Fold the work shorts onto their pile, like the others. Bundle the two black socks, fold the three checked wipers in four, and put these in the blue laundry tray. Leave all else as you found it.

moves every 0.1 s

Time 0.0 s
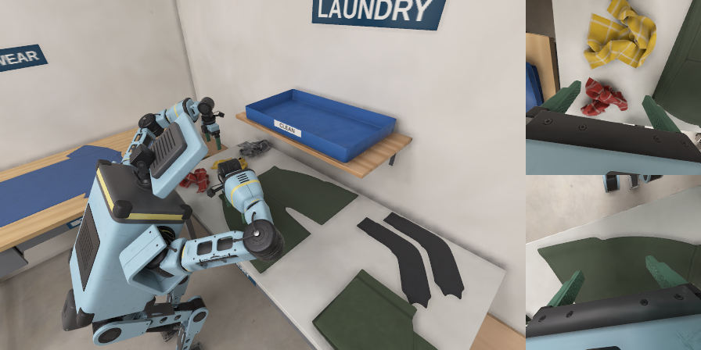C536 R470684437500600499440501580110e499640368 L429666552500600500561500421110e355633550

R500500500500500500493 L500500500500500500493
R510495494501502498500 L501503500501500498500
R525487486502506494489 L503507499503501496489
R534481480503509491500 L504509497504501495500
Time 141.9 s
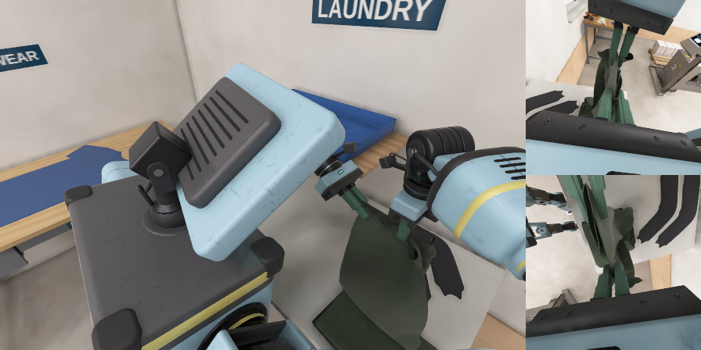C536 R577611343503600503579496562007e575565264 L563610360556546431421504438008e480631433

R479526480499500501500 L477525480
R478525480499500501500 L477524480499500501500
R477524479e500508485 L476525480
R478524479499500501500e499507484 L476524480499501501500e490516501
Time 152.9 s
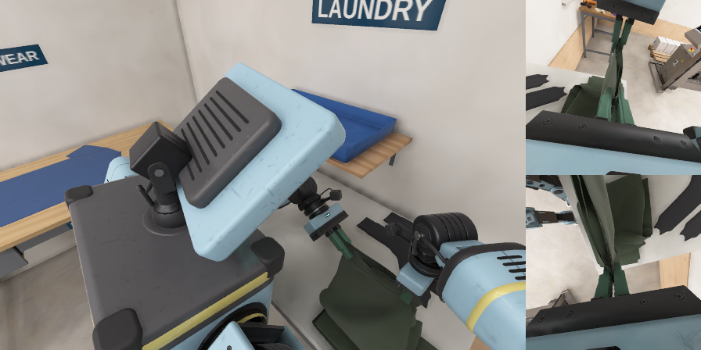C536 R580642326500600501579500562005e578581249 L557639355555547431422501438008e470645433

R508458508 L509458507
R511458510e497481511 L511458510
R513458511e496479513 L513458512
R513457512 L515458512
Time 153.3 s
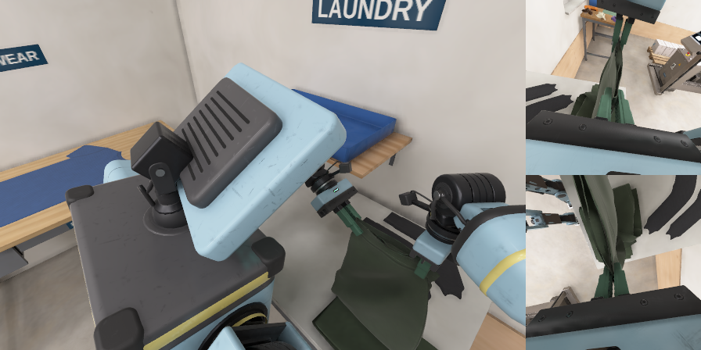C536 R585623330499600500579500562005e576574253 L562620359555547431421500438008e477634434

R514457513 L515458512
R514459513500500499500 L514459512
R513459512 L514458513
R512459512501500499500e493481517 L514459512501499499500
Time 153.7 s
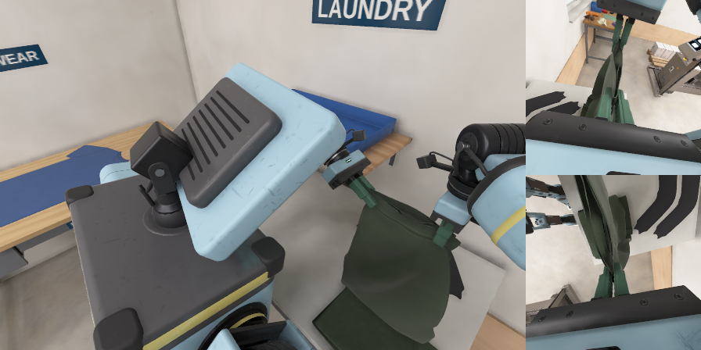C536 R591605335500600500579500562005e575566262 L568602364555547431421500438008e484621433

R513459512502500498500 L514460512502499498500
R513459512 L513460512
R514459513501500498500 L514459513501500498500
R514460514501500498500 L515460514501500498500
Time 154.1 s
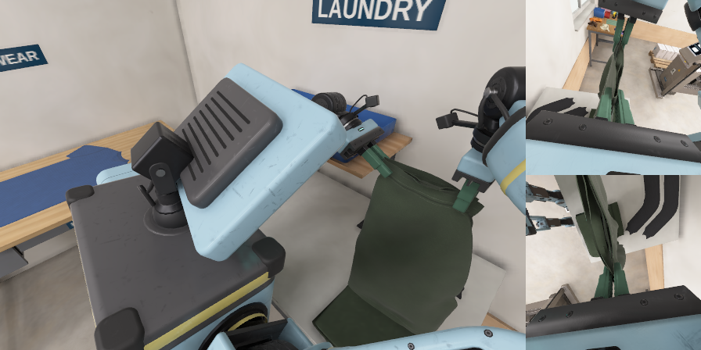C536 R596589340502600502579497562005e572559271 L574586368556547432422503438008e489607429

R513464513502500498500 L514463513501500498500e507466491
R508477508 L508477508
hold
R500500500500500499500 L501500500
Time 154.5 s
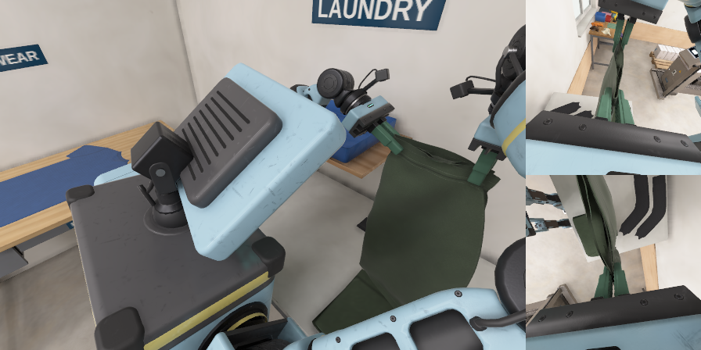C536 R601577344504600504579495561005e570555279 L578574373557547432421505438008e491598427

hold
hold
hold
hold
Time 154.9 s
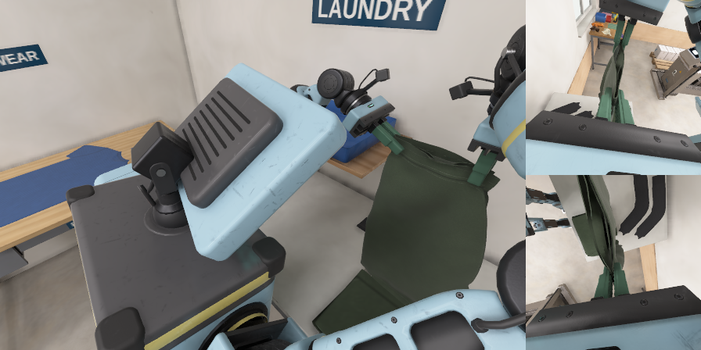C536 R601577344504600504579494561005e570555279 L579574373557547432422505438008e491598427

hold
hold
hold
hold
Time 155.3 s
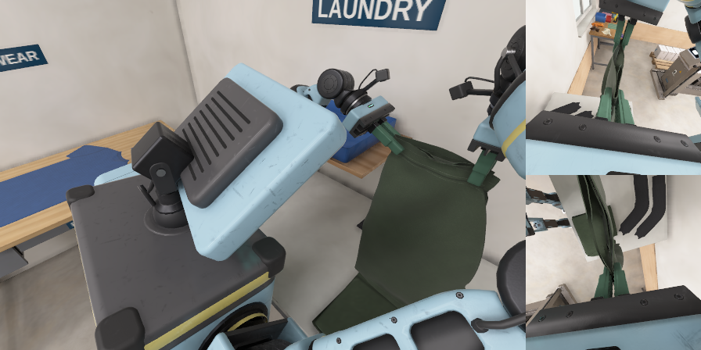C536 R601577344504600504579494561005e570555279 L579574373557547432422505438008e491598427

hold
hold
hold
hold
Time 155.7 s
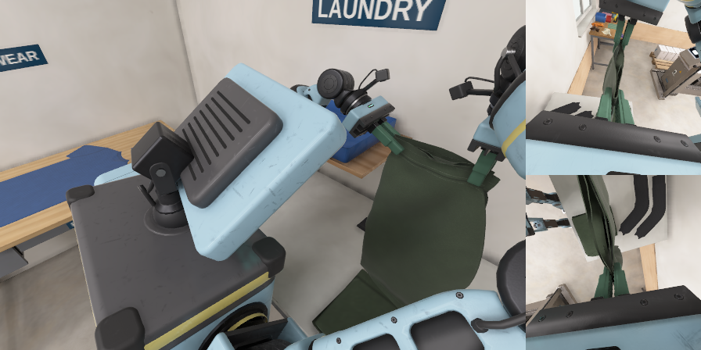C536 R601577344504600504579494561005e570555279 L579574373557547432422505438008e491598427

hold
hold
hold
hold
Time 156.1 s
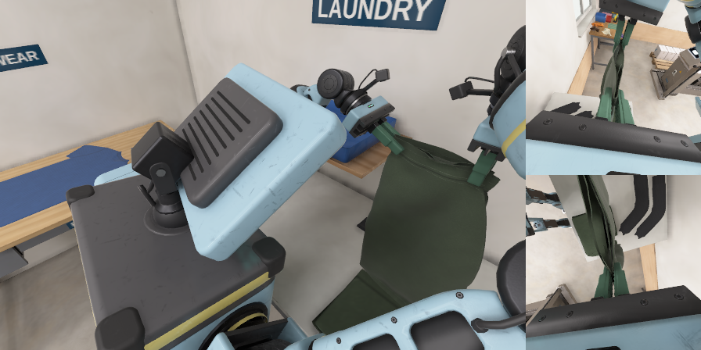C536 R601577344504600504579494561005e570555279 L579574373557547432422505438008e491598427

R499515496499499500500 L497515494500499501500
R497530492499497501500e508511481 L493531489500497501500
R495536489e509513477 L490537486499498501500
R491532488500499501500e507513475 L487533485499499501500
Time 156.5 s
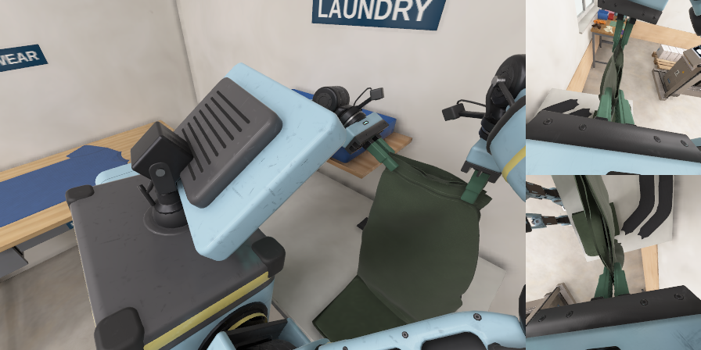C536 R600587341504600503577495564005e572559272 L576584369558547434423504436008e489606430

R486532486499499501500e506513476 L484532485
R483529485 L482530485
R480529483 L480530483
R479530481 L479530482
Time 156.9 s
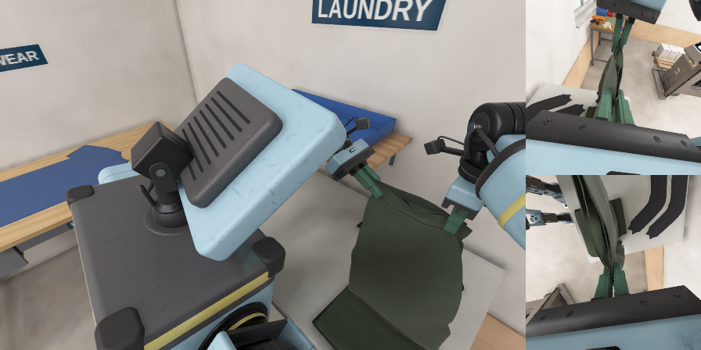C536 R593599336503600502576496564005e574565261 L570596363559547434424504435008e484617433

R479529481 L479528482
R479528481 L479529482
R479528481 L479528482
R480527482499500501500 L479527483499500501500
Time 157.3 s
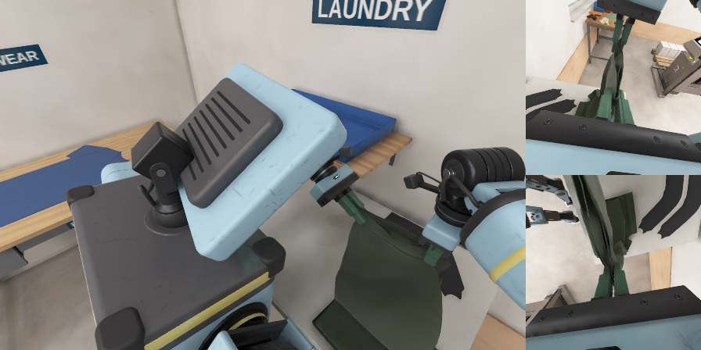C536 R583614327503600502576496565005e574572250 L559611354559547434424504435008e480627435

R480527482e498512481 L479527482
R479528482499500501500e497512480 L479528481
R479527481499500501500e497513482 L478527481499501501500
R478526480499500502500 L477525481
